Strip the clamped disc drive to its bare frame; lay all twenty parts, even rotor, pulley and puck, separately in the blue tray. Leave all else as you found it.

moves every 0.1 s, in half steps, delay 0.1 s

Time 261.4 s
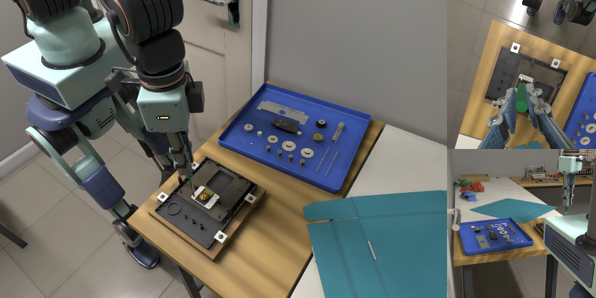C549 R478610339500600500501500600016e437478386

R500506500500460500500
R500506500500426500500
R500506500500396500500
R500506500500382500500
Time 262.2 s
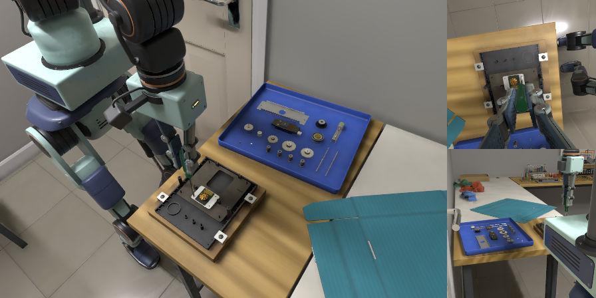C549 R478610340500600500408500540016e431479381

R500506500500378500500
R500506500500382500500
R500506500500380500500
R498506500500378500500
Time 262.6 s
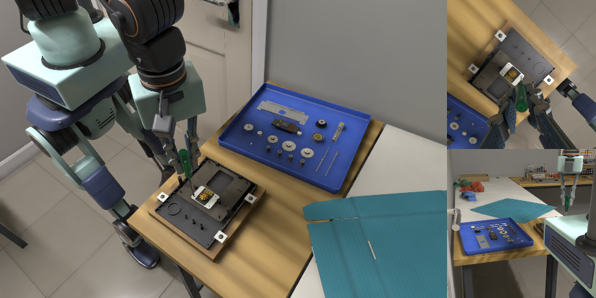C549 R478610340500600500411500455016e427479377

R498506500500380500500e476508471
R498506500500378500500
R498506500500380502500
R498506500500382502500
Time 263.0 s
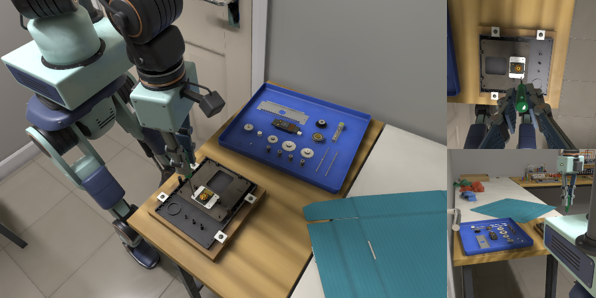C549 R478610340500600500481500402016e422480372

R500506500500380502500e474516467
R498506500500378500500
R498506500502382500500
R500506500500380500500
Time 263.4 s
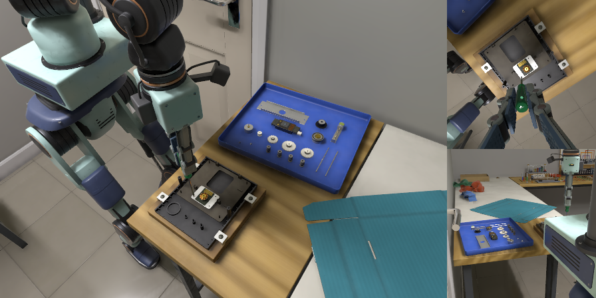C549 R478610340500600499563500422016e417483367

R500506500500378502500e467526459
R500506500500380502500
R498506499502388500500
R498498499502430500500
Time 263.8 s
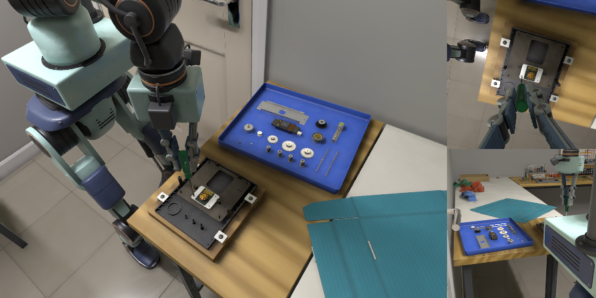C549 R478610340499600499600501501016e411488359

R498492500502482500500
R500492500500544500500
R500496500500592500500
R500498500500616500500
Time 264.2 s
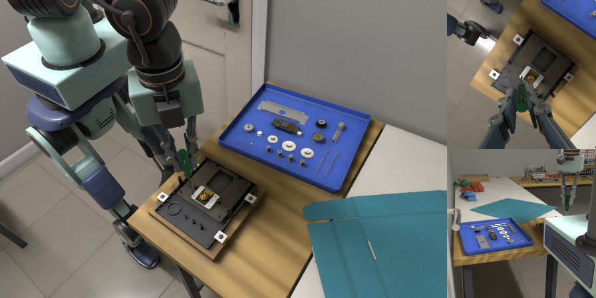C549 R478609339500600500599500517016e408488359

R500498500500618500500
R500498502500618500500e528482530
R500500500500618500500
R500500500500618500500
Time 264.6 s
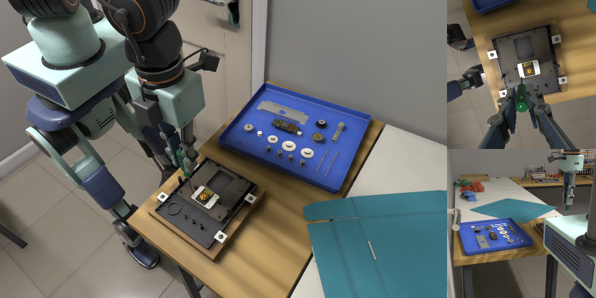C549 R478609340500600500575500434016e415483366

R500500500500618500500
R500500500500618500500
R502500500500620500500
R502500500500620500500e519494520
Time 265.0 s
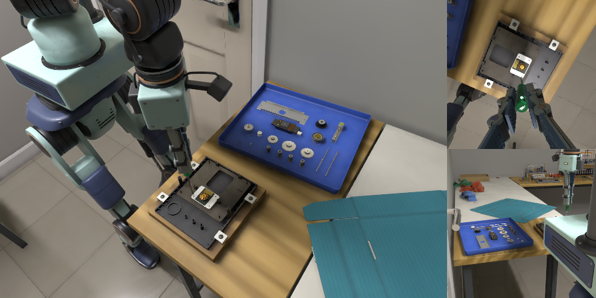C549 R478609340500600500496500400016e421480373

R500500500500620500500
R500500500500620500500
R500498500500620500500
R500500500500618500500
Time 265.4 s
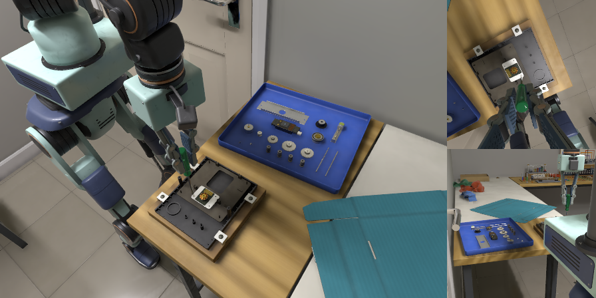C549 R478609340500600500419500441016e426479377

R500500500500618498500
R500500500500620498500
R500502500500622500500e515498511
R500502500500620500500
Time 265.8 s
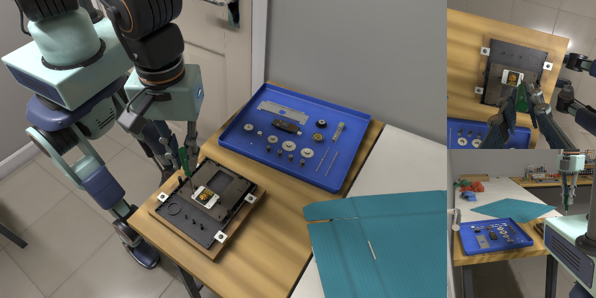C549 R478609340500600500403500525016e430478381

R500502498500618500500
R500500500500618500500
R500500500500612500500
R500500500500568500500
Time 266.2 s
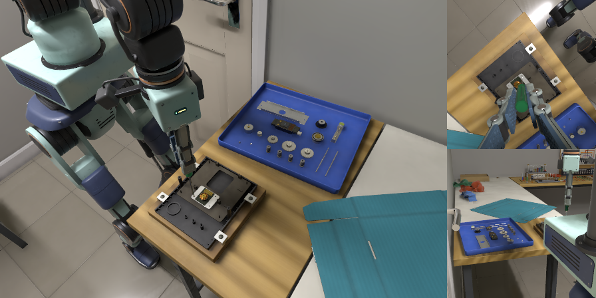C549 R478609339500600500461500592016e433478384

R500500500500524500500
hold
R500500500
R500500500500502500500
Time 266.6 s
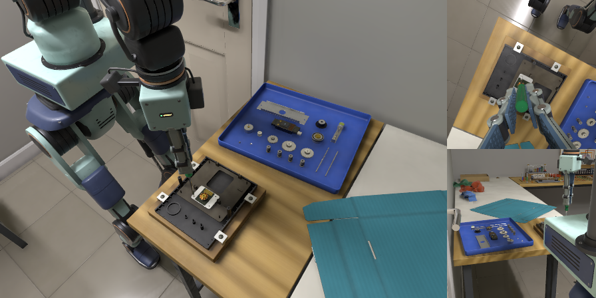C549 R478609339500600500490500600016e435478385

R500502500500512500500
R500504500500520500500
R500506500500516500500
R500506500
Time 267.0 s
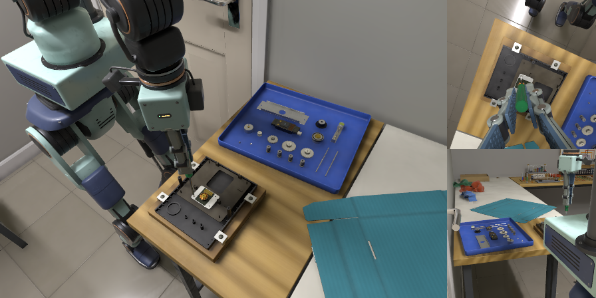C549 R478610339500600500499500600016e435478386

hold
hold
hold
R500504500500482500500
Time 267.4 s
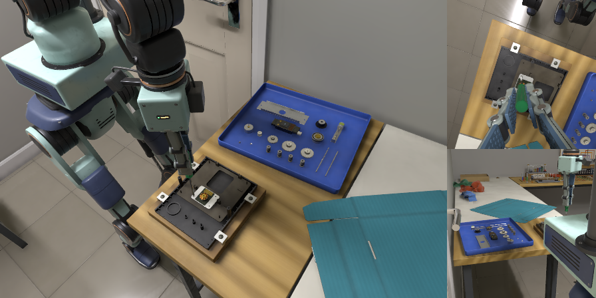C549 R478610339500600500501500600016e436478385

R500506500500460500500
R500506500500426500500
R500506500500396500500e481502480
R500506500500384500500
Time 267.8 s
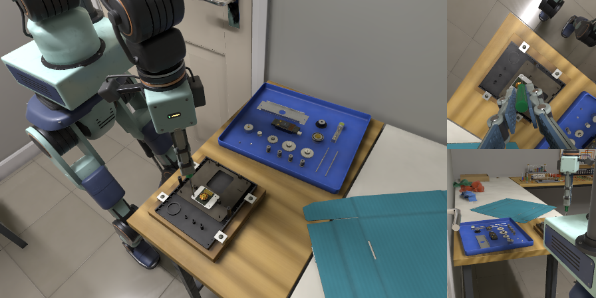C549 R478610339500600500462500593016e435478384

R500506500500380500500
R500506500500380500500
R500506500500380500500
R500506500500380500500
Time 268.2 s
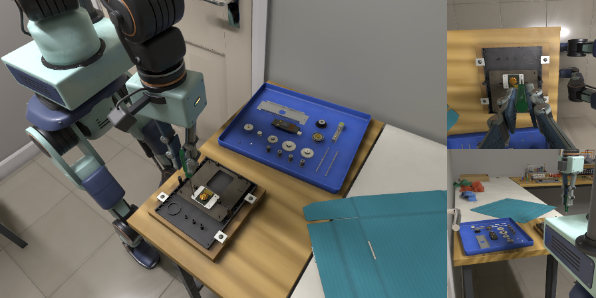C549 R478610340500600500405500530016e431479381

R500506500500378500500e477506475
R500506500500380500500
R498506500500378500500
R498506500500378500500
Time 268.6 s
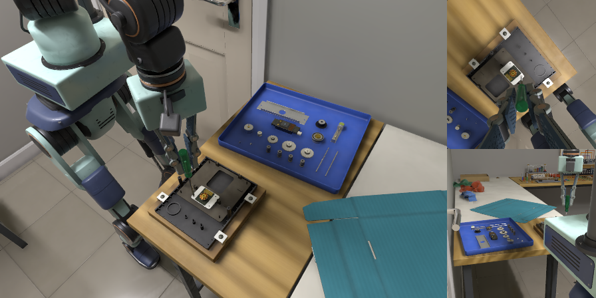C549 R478610339500600500417500445016e426479377

R500506500500380502500
R500506500500378502500e476512469
R498506500500378500500
R498506500500380500500
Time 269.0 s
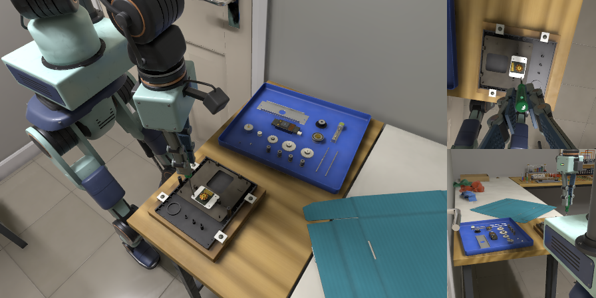C549 R478610340500600500491500400016e422481372

R498506500500380502500
R500506500500380502500e471518464
R498506500500380500500
R498506500502378500500
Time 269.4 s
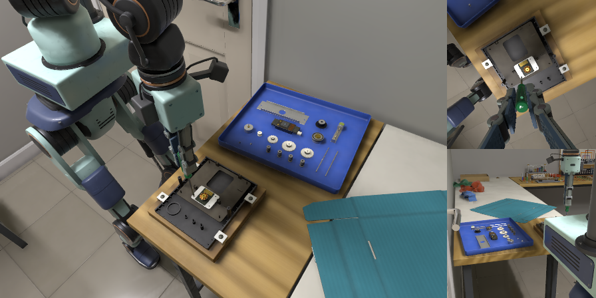C549 R478610340500600499571500430016e416483366

R500506500502380501500
R500506500500380502500
R498506500500388500500e465530459
R498498500500430500500
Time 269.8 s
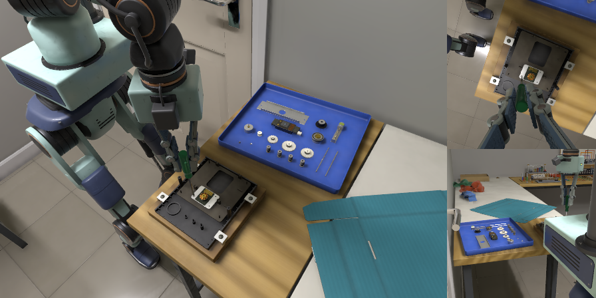C549 R478610340500600499599500511016e410488359

R498492499502482500500
R500492500502544500500
R500496500500594500500
R502498501500614500500
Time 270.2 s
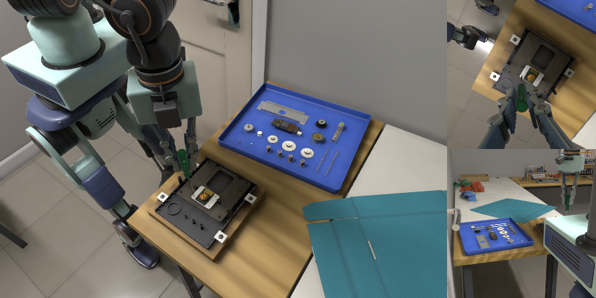C549 R478609339500600500600500507016e407489357

R500498502500620500500
R500498500500620500500
R500500500500618500500e525484529
R500500500500618500500
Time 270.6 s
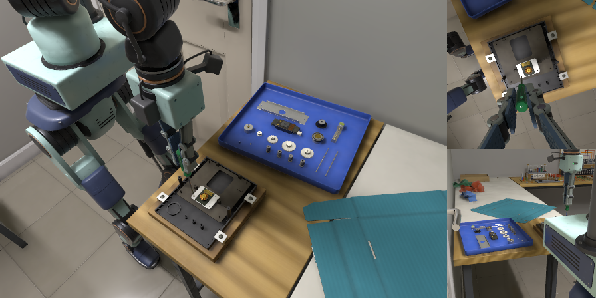C549 R478609340500600500568500426016e414483366

R500500500500618500500
R500500500500620500500
R502500500500620500500
R500500500500622500500
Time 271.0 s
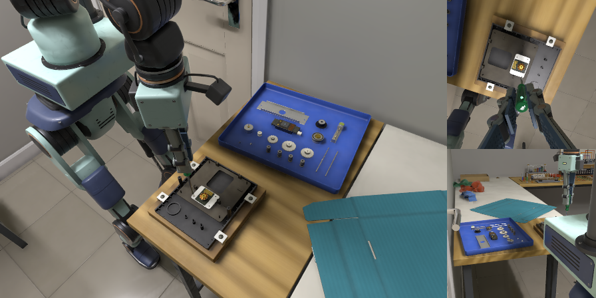C549 R478609340500600500486500401016e420481372

R500500500500620500500e517494521
R500498500500618500500
R500498500500618500500
R502500500500622498500
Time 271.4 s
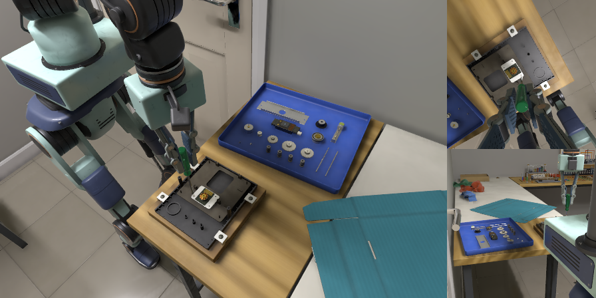C549 R478609340500600500414500450016e425479376

R502502500500620498500
R500500500500620500500
R498500500500620500500
R500502500500618500500e513498511
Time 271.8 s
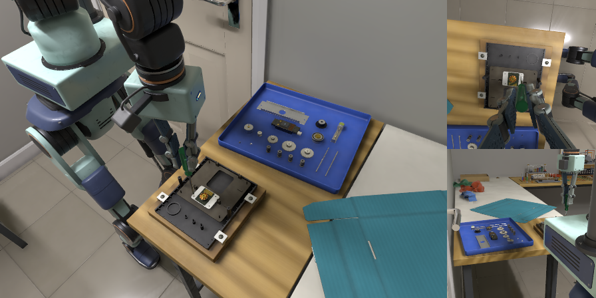C549 R478609340500600500407500537016e429478381

R500502500500620500500
R500502498500620500500
R500500500500610498500
R500500500500570498500
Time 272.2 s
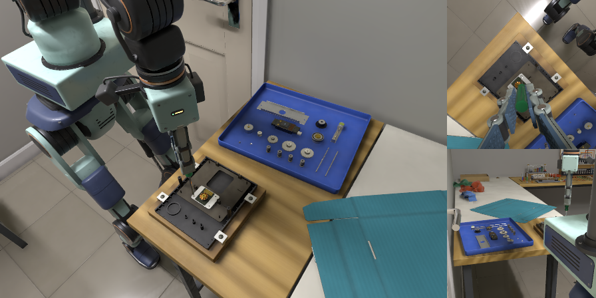C549 R478609339500600500470500595016e433478384

R498500500500524500500
hold
R500500500500500500500
R500500500500502500500
R500502500500512500500
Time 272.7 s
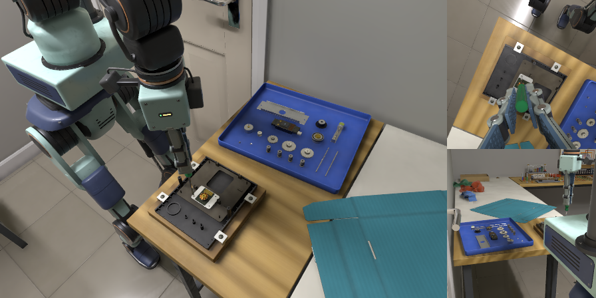C549 R478609339500600500490500600016e434478385

R500504500500522500500
R502504500500516500500
R500506500500506500500
R500504500
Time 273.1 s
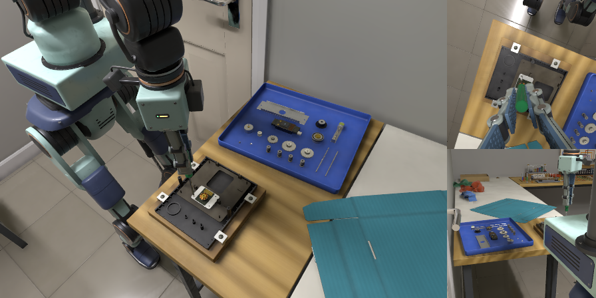C549 R478610339500600500501500600016e435478385

hold
hold
R500504500500482500500
R500504500500460500500
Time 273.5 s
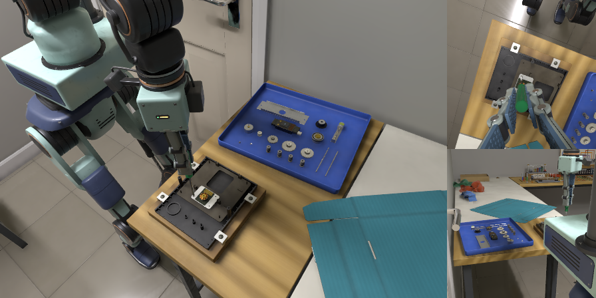C549 R478610339500600500500500600016e435478385

R500506500500426500500
R500506500500398500500
R500506500500382500500e480502476
R500506500500378500500
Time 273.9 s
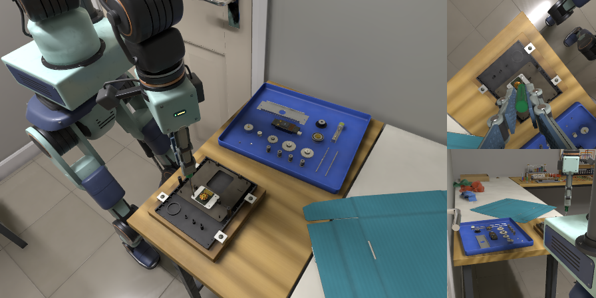C549 R478610339500600500444500583016e433478383

R500506500500378500500
R500506500500378500500
R500506502500378500500
R500506502500378500500e480506476
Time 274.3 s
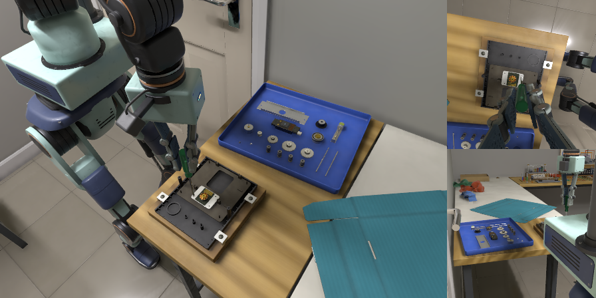C549 R478610339500600500400500507016e429479379

R500506500500382500500
R500506500500380502500
R500506500500378502500
R498506500500378500500e473510472
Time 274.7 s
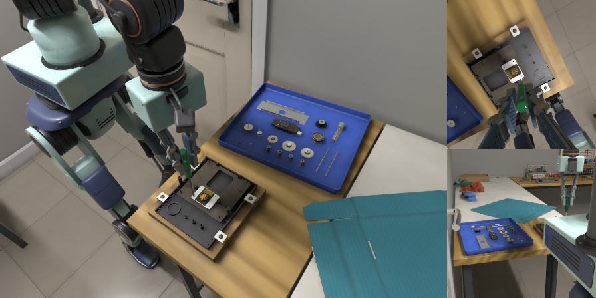C549 R478610340500600500431500428016e425480375

R498506500500380500500
R498506500500382500500
R500506500500380502500
R500506500500382502500e471518464
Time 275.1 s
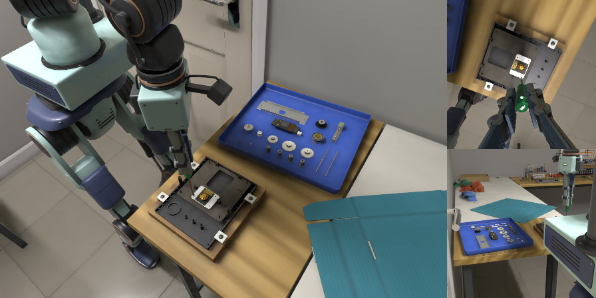C549 R478610340500600500513500401016e419482370

R498506500500380500500
R498506500502378500500
R500506500502378501500
R500506500500382502500
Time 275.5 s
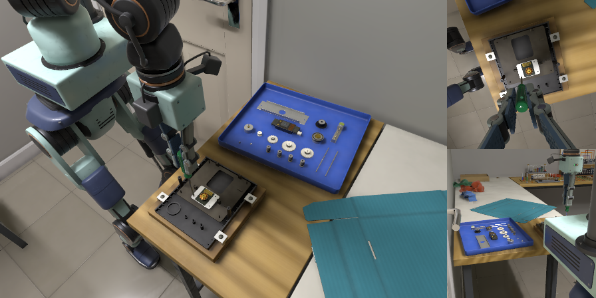C549 R478610340500600500585500448016e413485363

R498506500500380500500
R498504500500388500500e465534457
R500498498502430500500
R500492498502482500500
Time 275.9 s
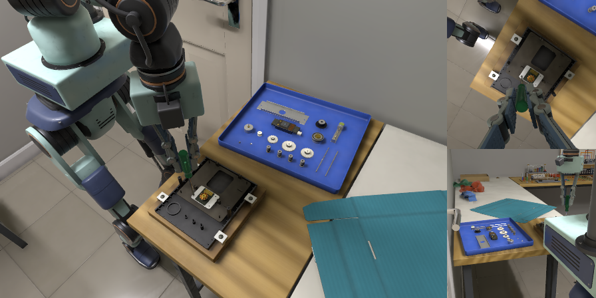C549 R478610340500600499596500526016e407491355

R500490500500544500500
R500494502500594500500
R500500502500616500500
R500500500500620500500
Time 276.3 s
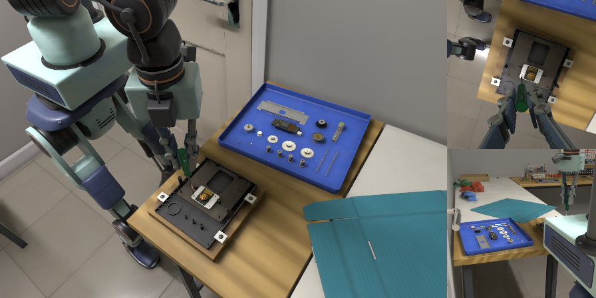C549 R478609340500600500599500485016e408489358

R500498500500620500500
R500498500500620500500
R500500500500618500500
R500500500500618500500e525488525
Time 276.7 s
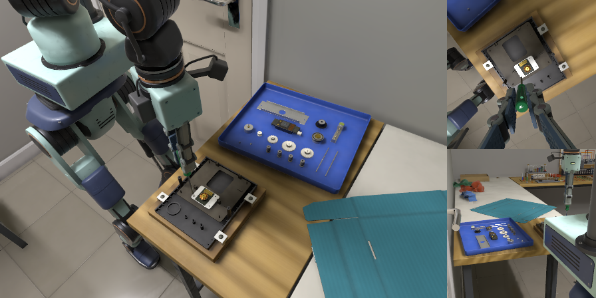C549 R478609340500600500549500413016e415483366

R500500500500618500500
R500500500500620500500
R502500500500620500500
R502500500500622500500
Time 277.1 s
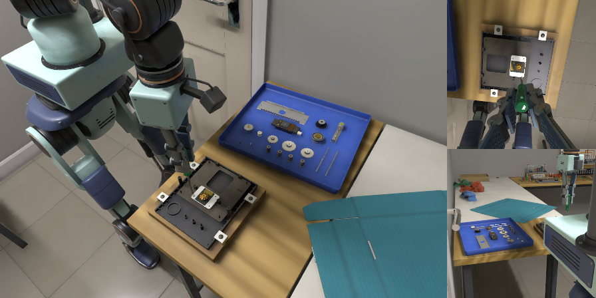C549 R478609340500600500464500407016e421480372

R500500500500620500500
R500498500500618500500e515494519
R500500500500616498500
R500500498500620498500
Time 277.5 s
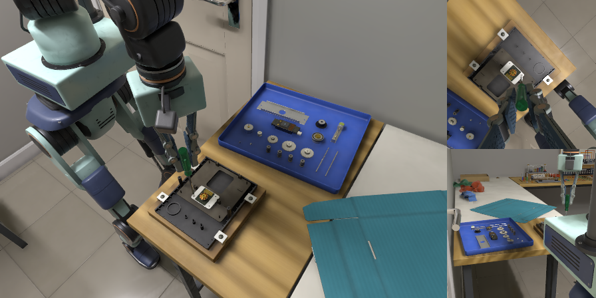C549 R478609340500600500404500471016e425479377

R500500500500620500500
R500502500500620500500
R500502500500618500500
R498502500500618500500e513500511
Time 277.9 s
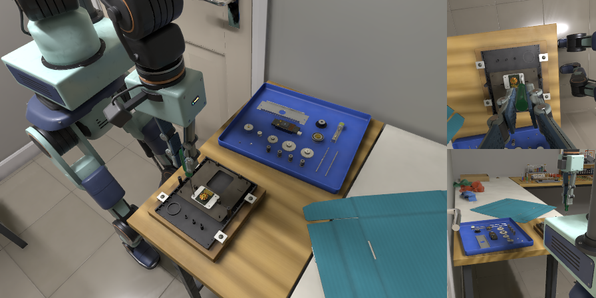C549 R478609339500600500417500556016e430478381

R498500500500620500500
R500500500500610500500
R500500500500568500500
R500500500500524500500
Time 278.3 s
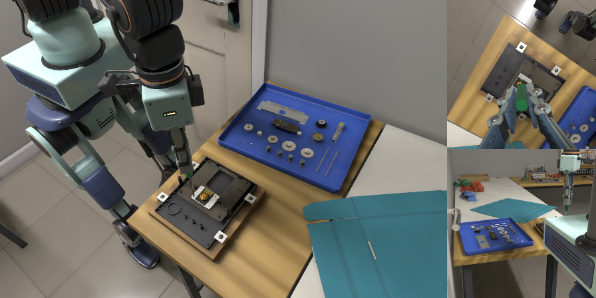C549 R478609340500600500486500599016e433478384

hold
R500500500
R500500500500502500500
R500502500500512500500
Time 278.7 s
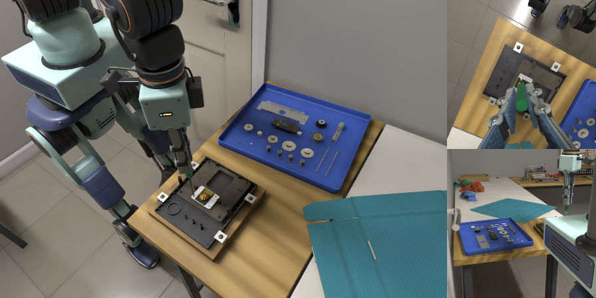C549 R478609339500600500491500600016e433478384

R498504500500520500500
R498506500500516500500
R498506500
R500506500
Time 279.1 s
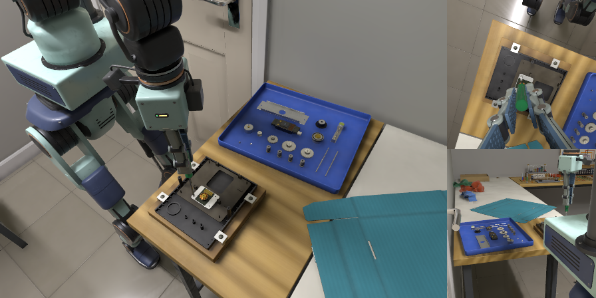C549 R478609339500600500501500600016e434478385

hold
hold
R498504500
R498502500
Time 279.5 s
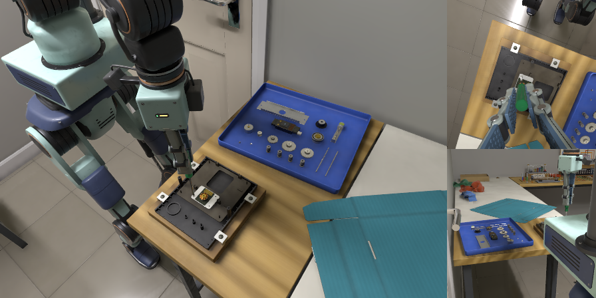C549 R478609339500600500502500600016e434478385

hold
R498502500
R498504500
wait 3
R500502500
R498502500
hold
hold
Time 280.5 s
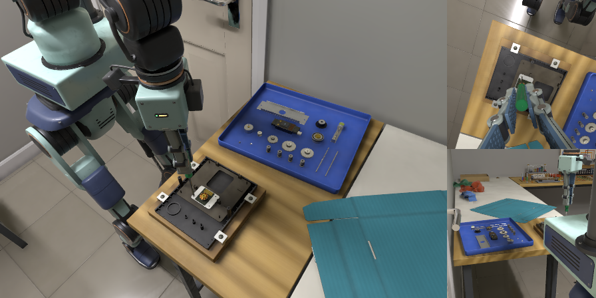C549 R478609340500600500501500600016e434478385

R500504500
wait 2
R500500500
R500498500
R500496500
R500496500
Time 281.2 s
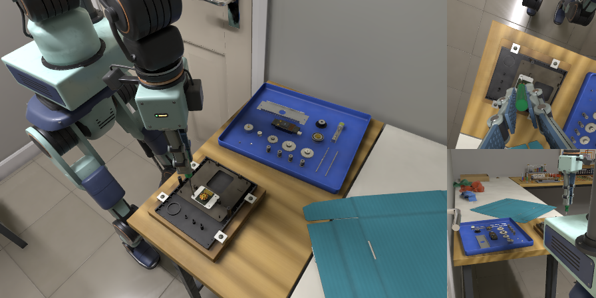C549 R478609340500600500501500600016e434478385

hold
R502498500
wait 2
R498502500
R498504500
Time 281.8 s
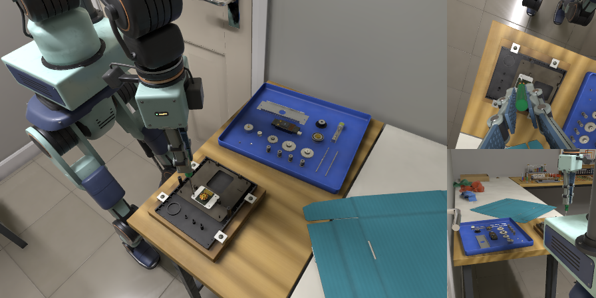C549 R478609340500600500501500600016e434478385

R498506500
R500506500
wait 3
R500504500
R500500498
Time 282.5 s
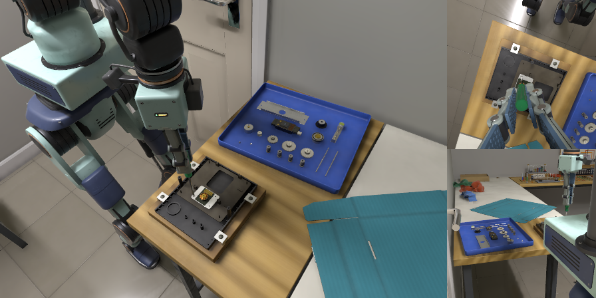C549 R478609340500600500501500600016e434478385

hold
hold
R500502500
R500504500
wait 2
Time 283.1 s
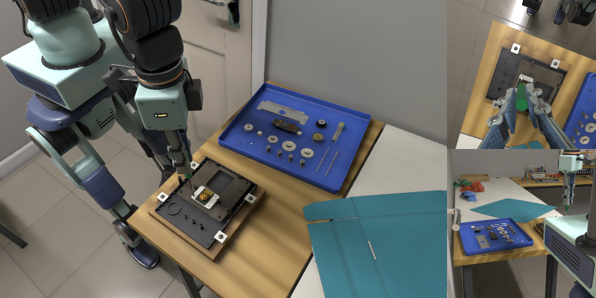C549 R478609339500600500501500600016e434478385

R500502500
R500500502
hold
R500502502
hold
R500502500
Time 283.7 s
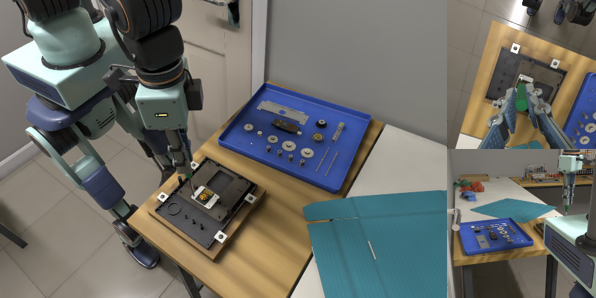C549 R478609340500600500501500600016e434478385

R500502500
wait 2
R500504500500482500500
R500506500500460500500
R500506500500428500500
R500506500500398500500
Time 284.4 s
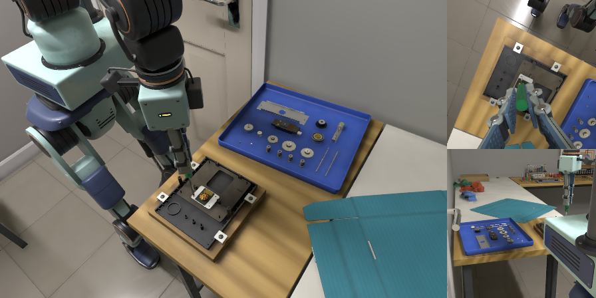C549 R478609340500600500487500599016e433478384

R500506500500384502500e482504476
R502506500500382502500
R500506500502380501500
R500506500502378500500
